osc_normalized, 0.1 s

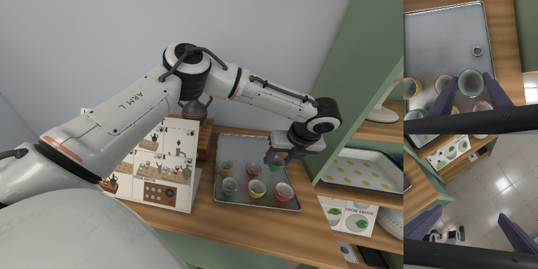R 365 -322 316, 25 -7 -97, -26 -97 0, 128. L 598 93 97, 31 20 -93, 55 -83 1, 58. Base. Head 40 37. Camera 137 56 497, 61 52 -60, 65 -76 0

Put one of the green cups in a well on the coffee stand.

[0.000, 0.000, 0.000, 0.000, 0.000, 0.000, -1.00, -0.036, 0.112, 0.087, 0.000, 0.006, 0.016, 0.26, 0.000, 0.000, 0.000, 0.000, 0.000]
